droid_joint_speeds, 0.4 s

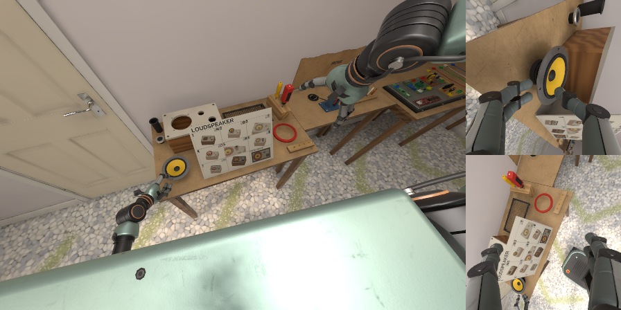R joints 7 129 140 -84 55 26, 416 -344 1269, 41 -13 -90, -81 -50 -30, 126, tips 0 -75 146, 12 74 147, -12 74 147. L joints -22 15 103 44 -34 142, 460 238 867, 72 -31 -61, 56 -24 79, 34, tips 0 26 145, 12 -25 147, -12 -25 147. Torso joints 841. Base. Camera 118 -15 1587, 50 -11 -86, -21 -98 0

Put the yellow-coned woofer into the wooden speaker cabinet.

[0.00, 0.00, 0.00, 0.00, 0.00, 0.00, 0.00, 0.000, 0.000, 0.000, 0.000, 0.000, 0.000, 0.000, 0.000, 0.000, 0.17, -0.12, -0.25, 0.03, 0.01, -0.18, 0.73, 0.000, 0.000, 0.000, 0.000, 0.000, 0.000, 0.000, 0.000, 0.000, 0.000, 0.000, 0.000, 0.000]
